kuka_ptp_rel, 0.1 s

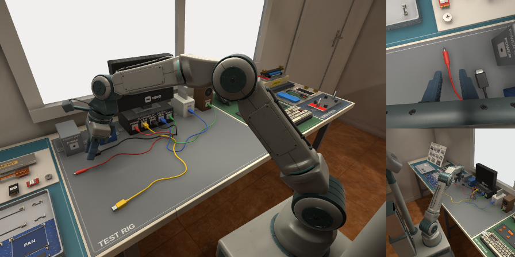R joints -30 39 16 71 9 55 -52, 532 472 63, 1 40 -92, 100 -2 0, 28. Torso joints 340. Camera -73 477 505, 71 -45 -54, -51 -86 4

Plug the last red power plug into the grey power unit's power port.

PTP_REL {A1 -0.61, A2 1.99, A3 0.50, A4 -1.72, A5 -0.68, A6 0.60, A7 -1.63}
